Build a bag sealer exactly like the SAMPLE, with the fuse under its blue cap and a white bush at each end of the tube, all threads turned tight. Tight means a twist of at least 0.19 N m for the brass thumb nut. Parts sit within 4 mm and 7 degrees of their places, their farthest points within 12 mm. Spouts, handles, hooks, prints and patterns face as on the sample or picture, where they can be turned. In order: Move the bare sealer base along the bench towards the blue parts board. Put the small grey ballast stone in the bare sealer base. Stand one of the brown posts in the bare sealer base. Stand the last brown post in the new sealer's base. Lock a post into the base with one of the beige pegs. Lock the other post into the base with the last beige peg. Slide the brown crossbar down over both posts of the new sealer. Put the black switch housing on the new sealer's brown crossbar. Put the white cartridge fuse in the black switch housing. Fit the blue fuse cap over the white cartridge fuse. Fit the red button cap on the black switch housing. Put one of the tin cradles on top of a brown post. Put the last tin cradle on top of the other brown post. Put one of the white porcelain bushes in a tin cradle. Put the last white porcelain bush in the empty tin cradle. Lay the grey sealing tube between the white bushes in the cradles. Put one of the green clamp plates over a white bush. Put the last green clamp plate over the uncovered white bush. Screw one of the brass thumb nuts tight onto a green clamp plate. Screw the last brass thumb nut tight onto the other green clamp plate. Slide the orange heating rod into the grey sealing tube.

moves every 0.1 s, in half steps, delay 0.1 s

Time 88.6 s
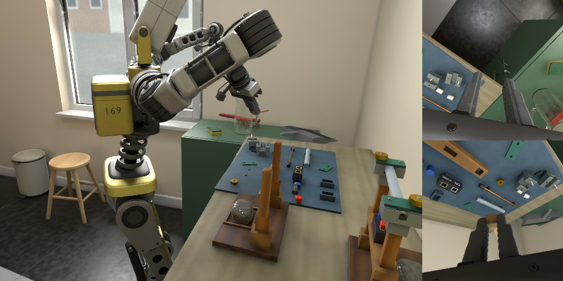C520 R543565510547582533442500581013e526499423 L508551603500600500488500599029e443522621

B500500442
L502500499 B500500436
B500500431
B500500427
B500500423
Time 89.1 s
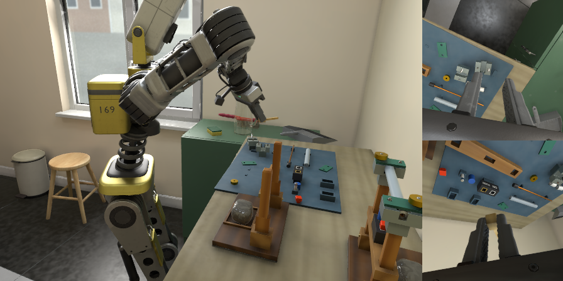C520 R544565482554582520465500594013e502499401 L534551581500600500514500599029e480522614

B500500421
B500500420
B500500421
B500500422
B500500424
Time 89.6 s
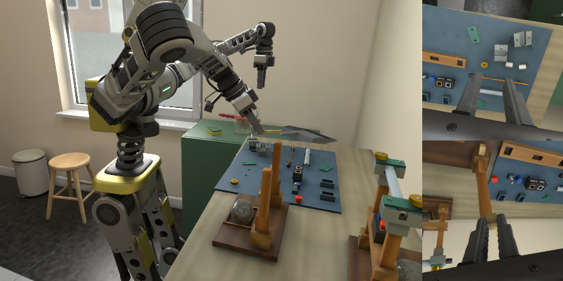C520 R537565454557582505492500600013e477499388 L555551551500600500541500591029e508522600

B500500427
B500500432
B500500437
B500500443
B500500450
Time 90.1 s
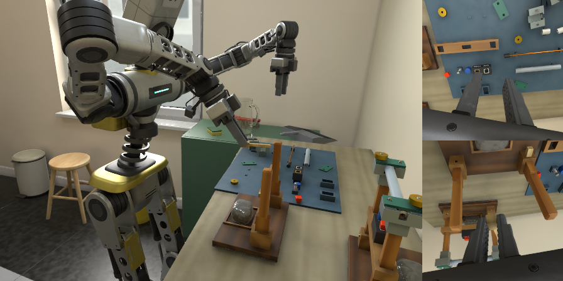C520 R523565429556582489519500598013e448499382 L566551518500600500564500577029e535522577

B500500458
B500500466
R501500502 L500500503 B500500474
B500500483
R501500502 L500500503
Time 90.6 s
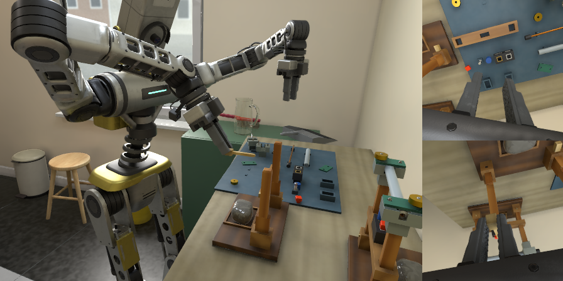C520 R512565417554582480534500594013e431499382 L568551498500600500575500566029e547522562

hold
hold
hold
hold
R500482500
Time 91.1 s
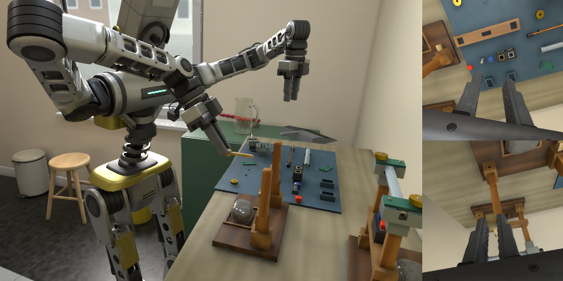C520 R511565416553582480535500594013e430499382 L568551497500600500576500565029e547522561

R500462500
R500438500
R500418500
R500404500
R500396500e477472519
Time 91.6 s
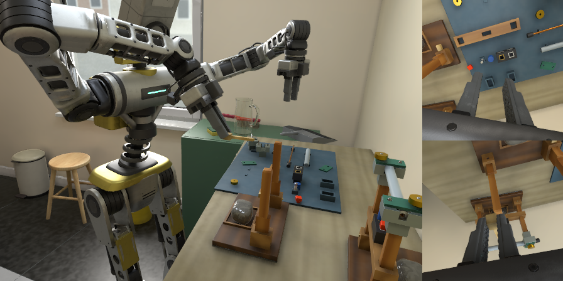C520 R511552416553582480535500594013e425496383 L568551497500600500576500565029e547522561

R502392499e482470523
R501392502e490474522
R500394500e496476524
R502396499e501476526
R500402500e505476527
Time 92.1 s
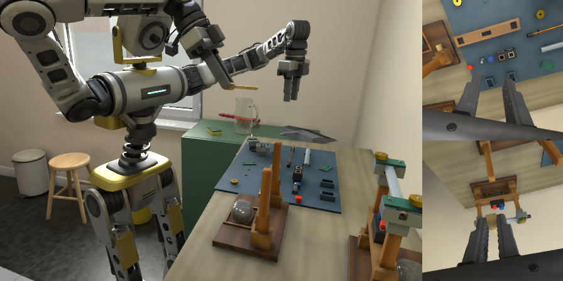C520 R511523416553582480535500594013e421488389 L568551497500600500576500565029e547522561

R500412503e506478526
R495434504e504482520
R489462509
R483498511
R479530515
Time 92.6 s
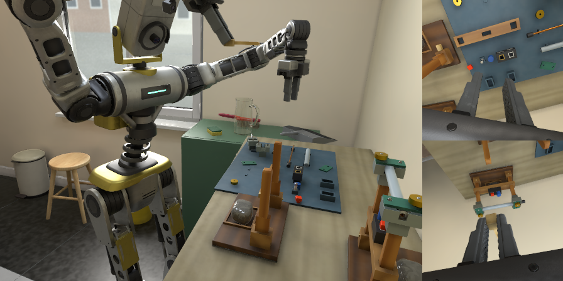C520 R509502418553582480535500594013e421483395 L568551497500600500576500565029e547522561

R474560519
R472582523 L499500498
R469594526e477514482 L494504484500498500500
R467598525e478512487 L487508466500494500500
R465598524e487512487 L479512447500492500500
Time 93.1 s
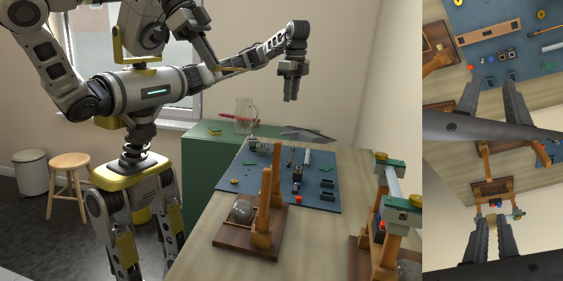C520 R503519423554582480535500594013e417486391 L568551495500600500575500566029e548522560

R468600524e497510490 L474514428500488500500
R474602522e506508492 L469518414500486500500
R480604517e518508493 L466520406500484500517
R491604508e532510491 L464520405500484500500
R502606499e548514489 L464520405500484500500
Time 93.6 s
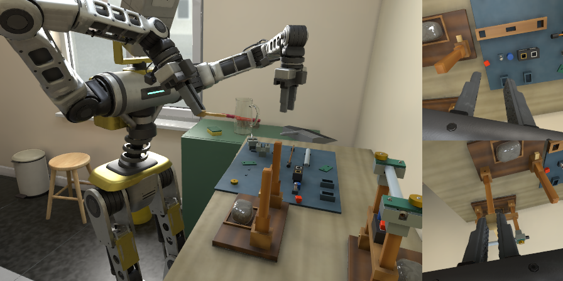C520 R495551429554582480535500594013e419489388 L559556472500600500566500575046e552517540

R514604488e559522487 L463520403497484500500
R524602482e565532484 L463520403497484500500
R529600478e567544480 L464520405500486500500
R533598475e566554479 L464522405500486500500
R535596473e560562478 L464520405499484498500
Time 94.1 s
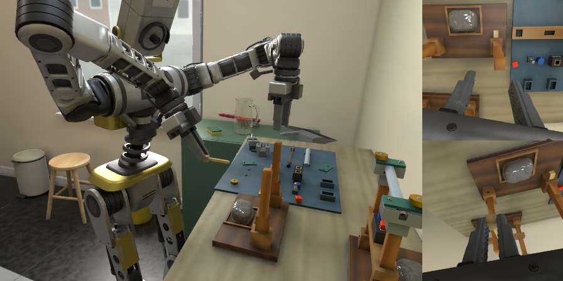C520 R499577426553582480535500594013e434497385 L550561448500600501555499583046e551515520

R533596475e556572479 L464520405499484498500
R533598475e550574482 L463520403498484501500
R532596473e537586479 L464520405498484501500
R528588477e522594476 L468518415499486498500
R521574482e509588479 L472516427499488498500
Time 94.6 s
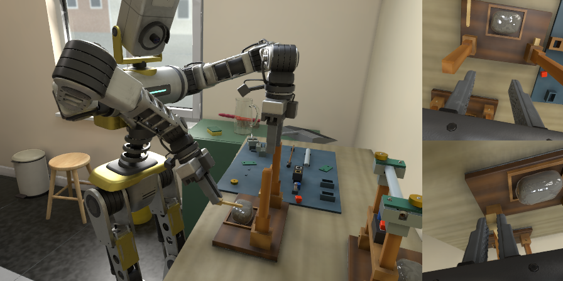C520 R509607419553582480535500594013e449522378 L539567419500600500540500592046e540517489

R514556488e499572483 L479512444499492498500
R506538495e499544490 L488506463498494501500
R502518499 L493502482
hold
R500502500
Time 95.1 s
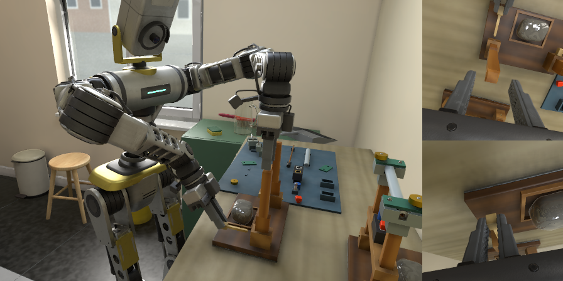C520 R511618417554582480535500594013e450533376 L535569408500600500534500594046e534519480

hold
hold
hold
L503514500
L503528500500500497500
L501536502
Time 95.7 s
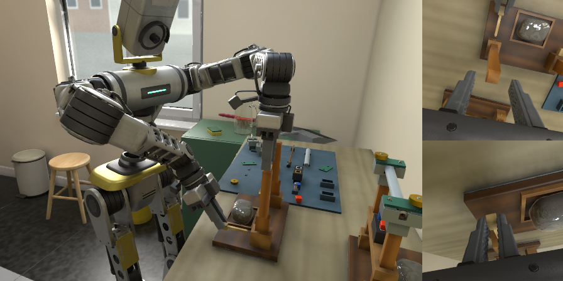C520 R511618417553582480535500594013e450533376 L535570408500600500535500594046e535519480

L501536502500500500500
L501532502
L500526500
L500516500
hold
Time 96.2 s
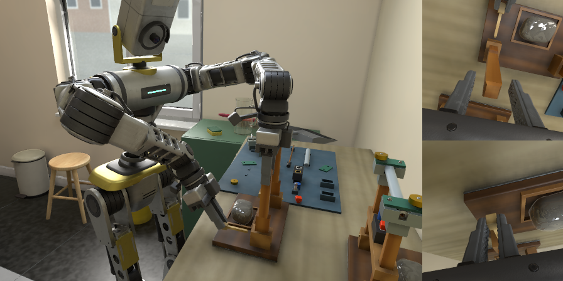C520 R511618417553582480535500594013e450533376 L535579408501600500535500594046e536523480

L500500500
L500500500500500500460
L500500500500500500460
L500500500500500500460
hold
